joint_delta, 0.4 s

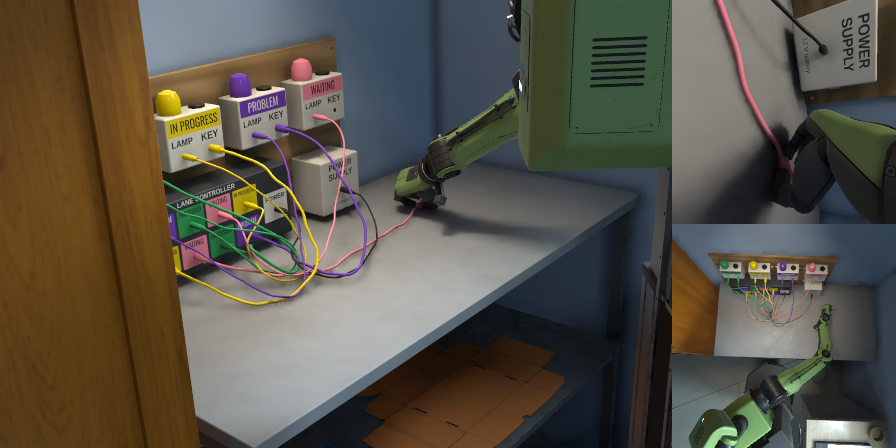R joints -19 58 53 -20 34, 255 -772 822, -24 -62 -75, 93 -36 0, 4, tips 17 32 106, 18 60 108, 6 43 75, -10 40 66. Torso joints 780. Base. Camera 250 973 1455, 11 -93 -36, -99 -9 -6

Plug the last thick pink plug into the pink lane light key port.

R499500501500500496t502513492i503486492m500500497r500500497 B500500500
